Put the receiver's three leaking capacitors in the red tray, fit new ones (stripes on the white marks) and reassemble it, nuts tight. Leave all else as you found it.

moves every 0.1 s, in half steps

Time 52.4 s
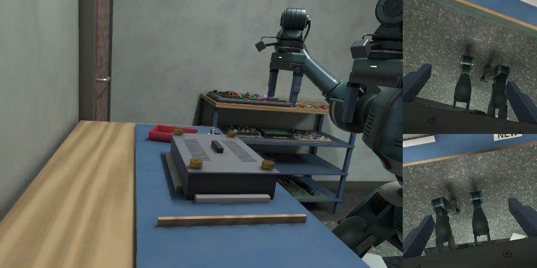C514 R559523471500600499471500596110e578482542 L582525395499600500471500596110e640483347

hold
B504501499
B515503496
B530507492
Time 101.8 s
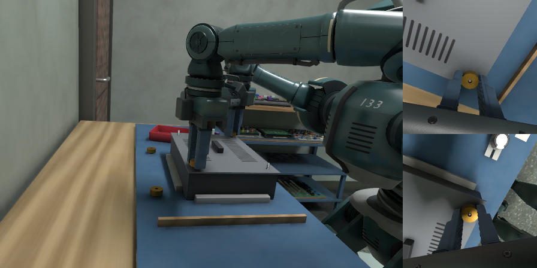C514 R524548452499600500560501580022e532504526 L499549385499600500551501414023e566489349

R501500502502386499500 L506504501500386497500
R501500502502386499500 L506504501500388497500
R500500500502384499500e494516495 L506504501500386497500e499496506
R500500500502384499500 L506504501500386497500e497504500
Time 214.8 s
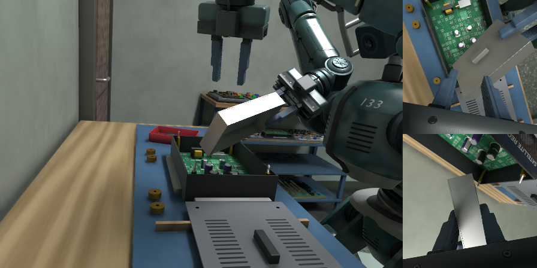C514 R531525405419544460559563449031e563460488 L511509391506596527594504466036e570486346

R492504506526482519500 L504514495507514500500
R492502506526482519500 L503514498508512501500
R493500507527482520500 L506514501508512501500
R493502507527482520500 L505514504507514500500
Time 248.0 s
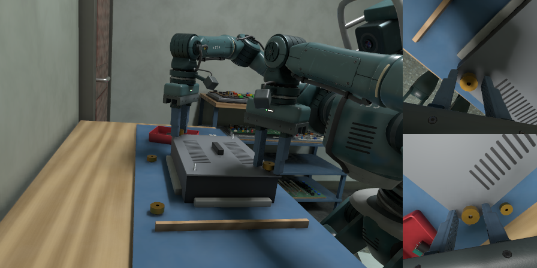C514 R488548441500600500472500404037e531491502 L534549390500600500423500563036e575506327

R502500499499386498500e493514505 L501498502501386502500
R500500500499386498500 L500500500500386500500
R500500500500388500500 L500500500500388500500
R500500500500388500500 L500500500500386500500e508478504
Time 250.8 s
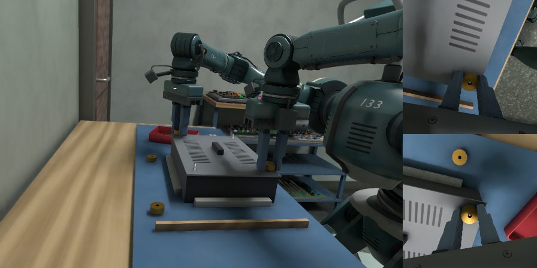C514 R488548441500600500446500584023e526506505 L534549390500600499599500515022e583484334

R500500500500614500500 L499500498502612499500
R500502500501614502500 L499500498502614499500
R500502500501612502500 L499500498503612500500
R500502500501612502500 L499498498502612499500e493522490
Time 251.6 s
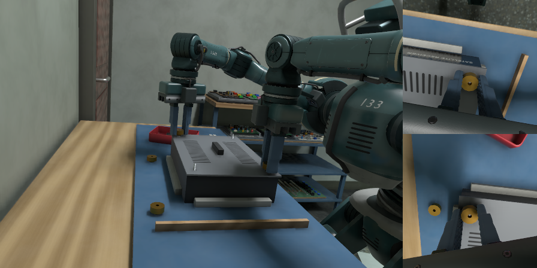C514 R488548441500600500590500543023e527501505 L535549390500600500504500400022e579495329

R501502502503614500500 L497498500502614499500
R501502502502614499500 L497498500502614499500
R501502502500612500500 L497498500500612500500e493516497
R501502502503612500500 L496498501500612500500
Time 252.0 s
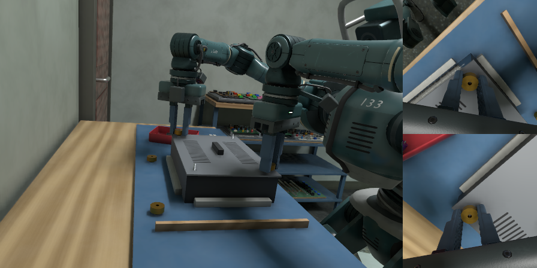C514 R488548441500600499592500460023e528498504 L535549390500600500427500431022e577500328

R501502502503614500500e508480494 L496498501502614499500
R501502502500612500500 L497498500502612499500
R501502502500612500500 L498498501500612500500
R501502502503614500500 L498498501500614500500e494514499
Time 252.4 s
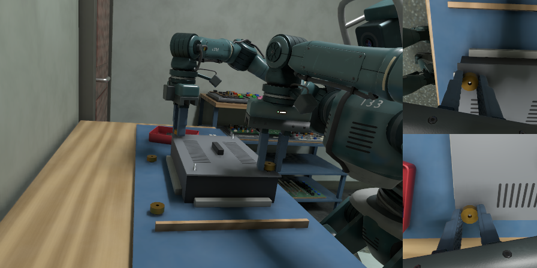C514 R488548441500600499531499405023e530494503 L535549390500600500400500510022e576504327

R501502502503612500500e511478492 L498498501502612499500
R501502502503612500500 L498498501500612500500
R501502502503614500500 L498498501500614500500
R501502502503612500500 L498498501499614498500
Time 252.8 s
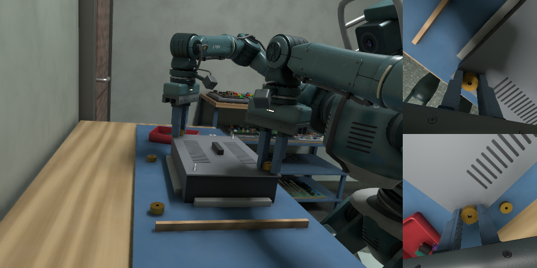C514 R488548441500600499449499414023e532490502 L535549390500600500441500581022e575508327

R501502502503614500500 L498498501499614498500e494510502
R501502502503612500500e514476485 L497498500499612498500
R501502502502614499500 L497498500499614498500
R501502502502614499500 L499496498500614500500
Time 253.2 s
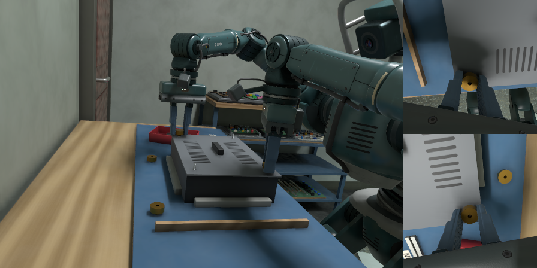C514 R488548441500600499402499481023e535486500 L535550390500600501522499598022e573511327

R501502502502606499500 L499496498498604501500
R501502502502568499500 L499496498498566501500
L499496498498524501500
hold
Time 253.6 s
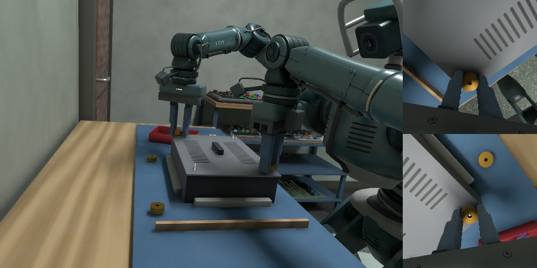C514 R488548441499600499405500532023e536483498 L535550390500600501567499575022e572514327

R500500503502500499500
R500500503502500499510 L499496498498498501510
R501500502502500499507 L499496498498498501508
R500500500
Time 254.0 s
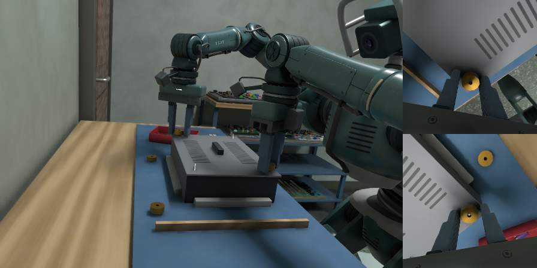C514 R488548441500600500405500532031e536483498 L534549390500600500567500575030e572513327

hold
R499500498500492500507 L500502500500492500507
R500500500500452500500 L500502500500454500500e504488499
R500500500500410500500 L500500500500412500500
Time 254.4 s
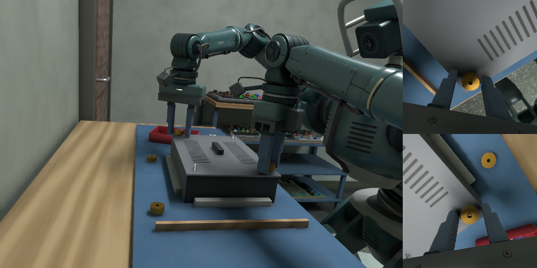C514 R488548441500600500402500517037e536484498 L534549390500600500555500584037e573512327

R500500500499392498500 L500500500500392500500
R502500499499386498500 L500500500502386499500
R500500500500384500500e491516509 L500500500502384499500e507480500
R500500500500388500500 L500500500500386500500
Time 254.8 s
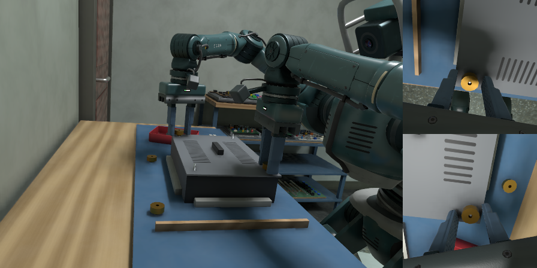C514 R488548441500600500421500439037e533488501 L534549390500600500475500597037e574509327

R499498498500388500500 L500500500500386500500
R499500498499386498500 L500500500500386500500
R500500500499386498500 L500500500500386500500e508480501
R500500500500386500500 L501500502500386500500
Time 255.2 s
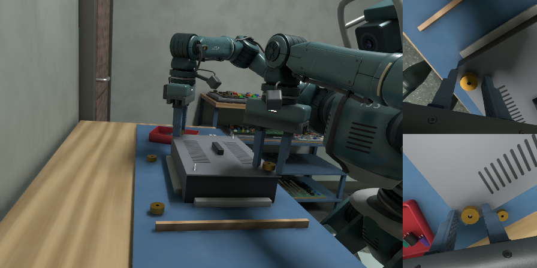C514 R488548441501600500493500400037e531493503 L534549390500600500411500546037e575505327

R500500500500386500500 L500500500500386500500
R502502499499386498500e493512505 L500500500500388500500
R500500500499388498500 L500500500500388500500
R500500500500386500500 L500500500500386500500e510478503
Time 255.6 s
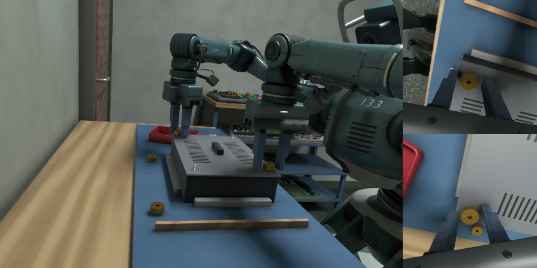C514 R488548441500600500570500429037e529496504 L534549390500600500407500463037e577502328

R500500500500386500500 L500500500500386500500
R502500499499386498500 L500500500498386501500
R500500500499388498500 L501500502500388500500
R500500500500388500500e497510502 L501500502500388500500e508476504
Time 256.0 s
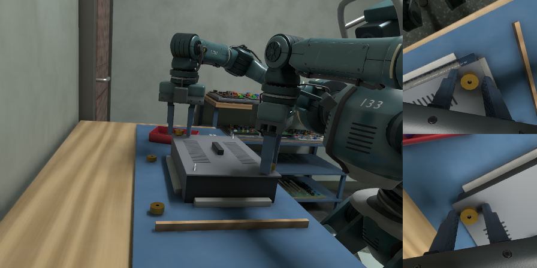C514 R488548441500600500600500506037e528500504 L534549390500600500466500406037e578498328

R500500500500388500500 L500500500500388500500
R500500500499386498500 L500500500500386500500
R498502501499386498500 L500500500500386500500e509476509
R500500500500388500500 L500500500499388498500
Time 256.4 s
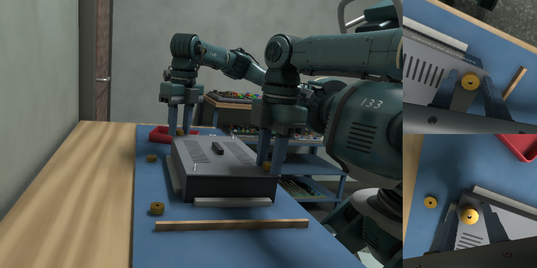C514 R488548441500600500562500579037e527503505 L534549390500600500548500412037e580493330

R502498499500386500500 L502500499500386500500
R500500500500386500500e497506500 L500500500500386500500
R500500500500386500500 L500500500499386498500
R500500500499388498500 L500500500499388498500e510470515
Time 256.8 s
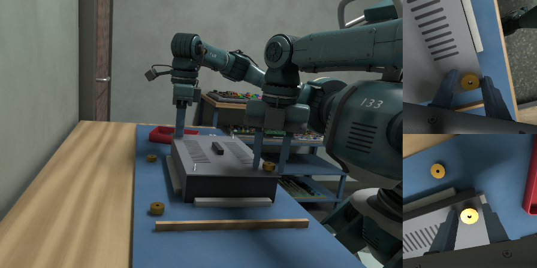C514 R488548441499600500482500598037e526505505 L534549390500600500598500478037e582488332

R500502500500386497500 L500500500498386501500
R500500500500396500463 L500500500498396501463
R500500497500434500500 L501500502500434500500
R500500500500476500500 L500500500
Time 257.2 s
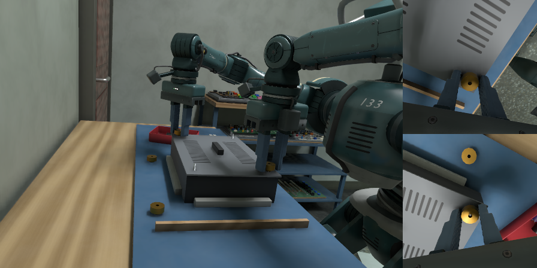C514 R488548441500600500422500563024e525507505 L534549390500600500588500547025e584483334

L500500500500496500500
R500502500500508500500 L500500500500508500500
R500502500500548500500 L500500500500548500500
R500502500500590500500 L500500500500590500500
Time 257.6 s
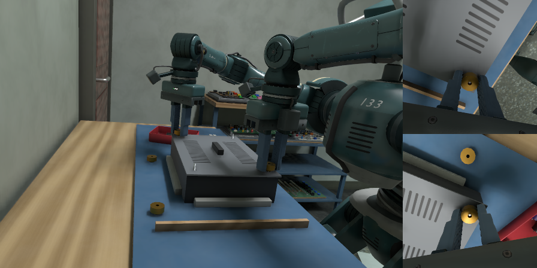C514 R488548441500600500431500572023e525507505 L534549390500600500594500535023e584484334

R500502500501610502500e504486499 L499500498500610500500
R500502500501614502500 L499500498502614499500e492522489
R500502500501614502500 L499500498502612499500
R500502500501612502500 L499500498500612500500
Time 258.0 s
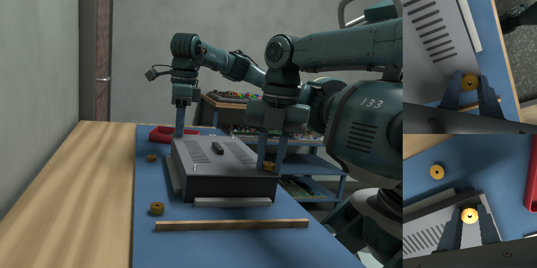C514 R488548441500600500507500600023e526504505 L535549390500600500589500455023e582489331

R500502500503614500500 L499500498500614500500
R498502501503612500500e506486498 L497500500500612500500
R500502503503612500500 L497500500500612500500
R500502503503614500500 L497500500500612500500e494518495
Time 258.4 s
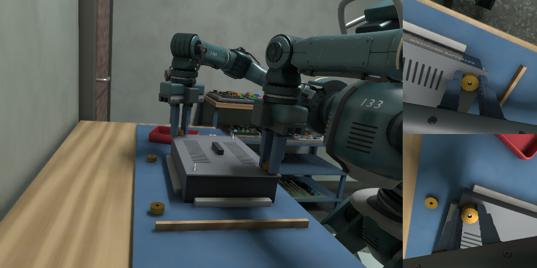C514 R488548441500600499579500561023e527502505 L535549390500600500525500403023e579495329

R501502502503616500500 L497500500500614500500
R501502502503614500500 L497498500500614500500
R501502502503612500500e507480495 L497498500500614500500
R501502502503614500500 L496498501500614500500
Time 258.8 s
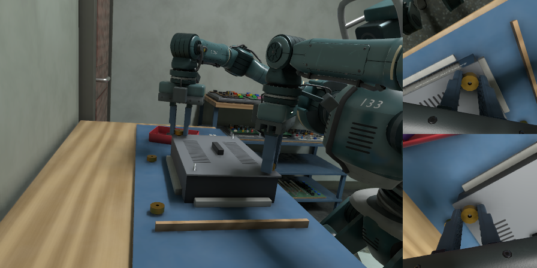C514 R488548441500600499598500480023e528499504 L535549390499600500443500418023e578499328

R501502502502612499500 L496498501500612500500e491514501
R501502502502614499500 L496498501500614500500
R501502502502614499500 L497498502500614500500
R501502502502614499500e510478493 L498498501500614500500
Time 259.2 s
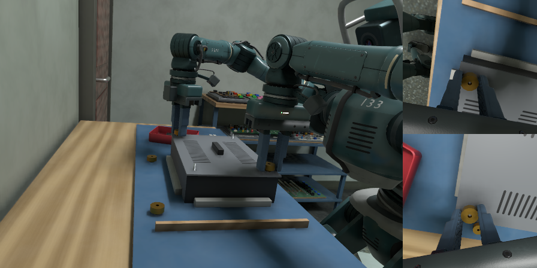C514 R488548441500600499550499413023e529496504 L535549390499600500401499488023e576503327

R502502503502614499500 L498498501499614498500
R501502502502614499500 L498498501499614498500e494512499
R501502502502614499500 L498498501499614498500
R501502502502614499500 L498498501499614498500
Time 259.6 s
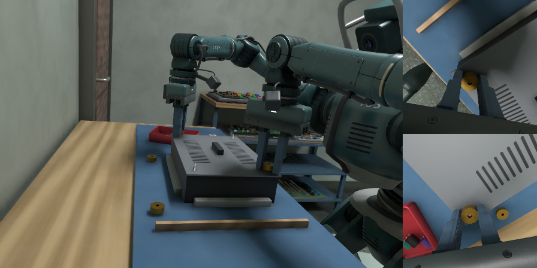C514 R488548441500600499468499405023e532491503 L535550390500600500425500567023e575507327

R501502502502612499500 L498498501499614498500e492510503
R501502502502612499500 L498498501500612500500
R501502502502612499500 L498498501500612500500
R501502502502614499500 L500498500498614501500
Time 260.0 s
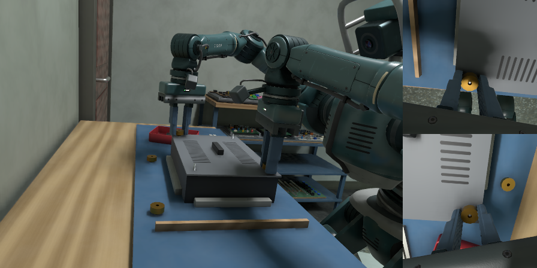C514 R488548441499600499408499461023e534487501 L535550390500600501501499600023e574511327

R501502502502612499500e514476482 L499498498498612501500e494510502
R501502502502606499500 L499498498498606501500
R501502502502568499500 L499498498498566501500
L499498498498524501500
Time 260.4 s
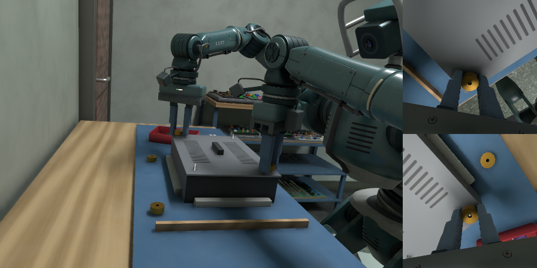C514 R488548441499600499405500530023e536483498 L535550390500600501565499576023e572513327

R501502502502504499500
hold
hold
R501502502502498499510 L499498498498500501510
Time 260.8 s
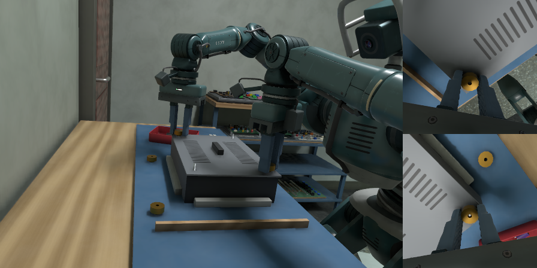C514 R488548441499600499405500532023e536483498 L535550390500600501567499574023e572513327

R501502502502498499507 L499498498498500501507
hold
R499498498 L500500500
R499498498500492500507 L500500500500492500506
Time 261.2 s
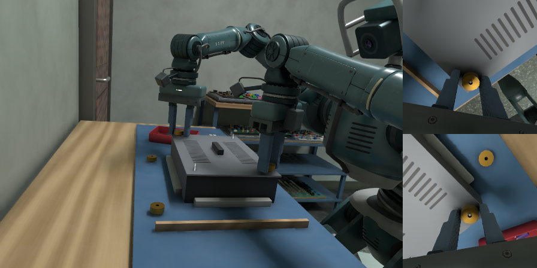C514 R489548441500600500405500532030e536483498 L534549390500600500567500574030e572513327

R500500500500454500500 L500500500500452500500
R500500500500410500500 L500500500500410500500
R500500500499390498500 L500500500500390500500e506480501
R500500500499386498500 L500500500500386500500
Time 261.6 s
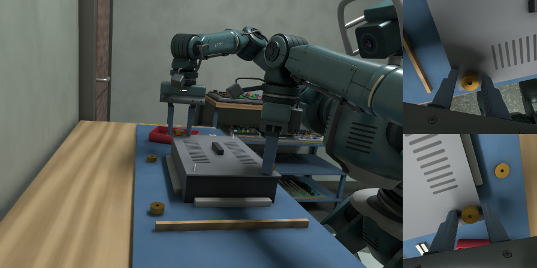C514 R489548441500600500403500478037e534486500 L534549390500600500518500598036e573511327

R500500500500386500500 L500500500500386500500
R500500500500388500500 L500500500500386500500
R499500498499388498500 L500500500501386502500e509482499
R500500500499386498500 L501502502501388502500
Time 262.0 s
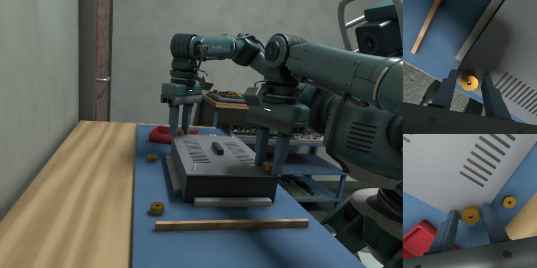C514 R488548441500600500452500412037e532491502 L534549390500600500438500578036e574508327

R500500500500384500500 L500500500500386500500
R500500500500388500500e495512503 L500500500500388500500e508480501
R500500500499388498500 L500500500500386500500
R500500500499386498500 L500500500500386500500
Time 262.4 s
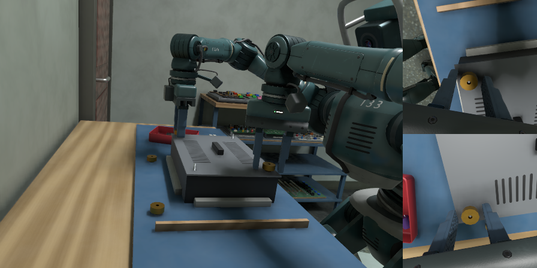C514 R489548441500600500535500406037e530495503 L534549390500600500400500505036e576504328

R500500500500386500500 L500500500500386500500
R500500500500388500500 L500500500500388500500e508480501
R500500500500386500500 L501500502500386500500
R500502500499386498500 L500500500500386500500
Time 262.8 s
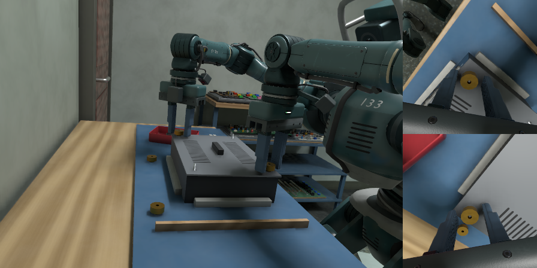C514 R488548441500600500593500464037e528498504 L534549390500600500430500428036e577500328

R500500500499386498500 L500500500500386500500e510478503
R499500498500388500500 L502500499500388500500
R500500500500386500500e497508500 L501500502498388501500
R500502500499388498500 L500500500498388501500
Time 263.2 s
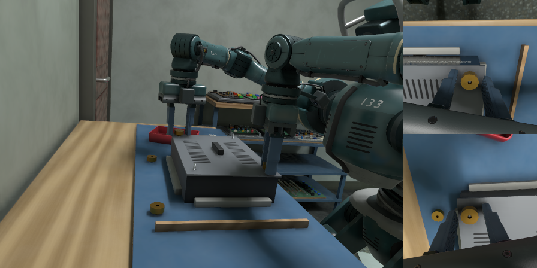C514 R488548441500600500588500547037e527501505 L534549390500600500508500400036e579495329

R500500500499388498500 L500500500500386500500e510476507
R500498500500388500500 L500500500500386500500
R500500500500386500500 L500500500500386500500
R500502500500386500500 L500500500500388500500
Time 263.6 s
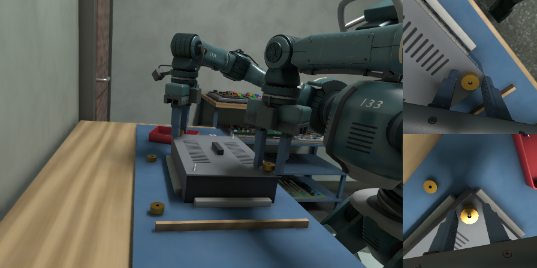C514 R488548441500600500524500597037e526504505 L534549390500600500580500440036e581491331

R500500500500386500500 L500500500500386500500e511472512
R502500499502388499500 L500500500499388498500
R500500500502386499500 L500500500499386498500
R499500498499394498463e499502498 L500500500500394500463
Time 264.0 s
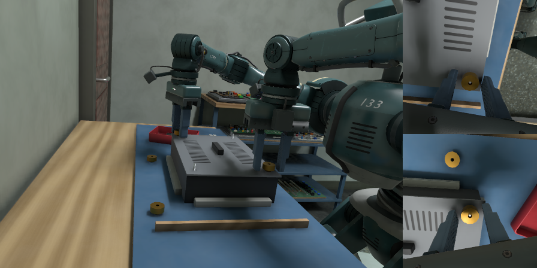C514 R488548441500600500443499582037e525507505 L534549390500600500598500520036e583485333

R500500500499432498500 L500500500500432500500
R501500502500476500500
R500500500 L500500500
hold
